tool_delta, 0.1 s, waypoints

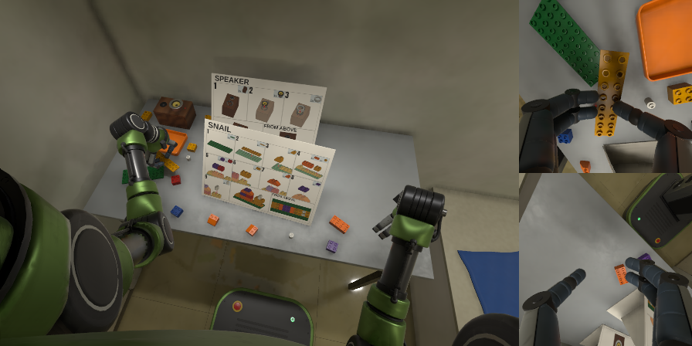R 383 725 254, -7 100 -1, -82 -6 -57, 56, tips 0 -37 145, 12 36 147, -12 36 147. L -363 803 534, -9 99 -8, 61 12 79, 17, tips 0 18 128, 12 -17 130, -12 -17 131. Base. Head 12 59. Camera 1635, 0 86 51, 100 0 0

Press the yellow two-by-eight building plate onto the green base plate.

R501500500500500500499t500500500i500500500m500500500 L531465509496496448485t500491495i500507496m500507496 B500500499 E500500
